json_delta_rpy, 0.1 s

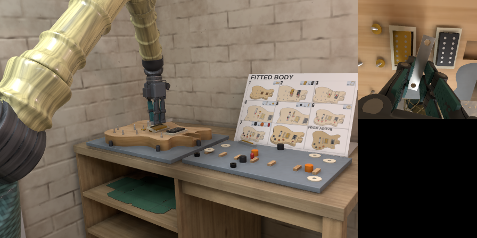R 828 -48 996, 0 0 -100, -41 -91 0, 19. Camera -277 -815 1257, 84 51 -20, 50 -86 -6

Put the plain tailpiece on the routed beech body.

{"arm": {"position": {"x": 7.6, "y": 22.6, "z": -0.2}, "rotation": {"roll": 0.2, "pitch": 0.1, "yaw": 2.7}, "grip": 0.00}}
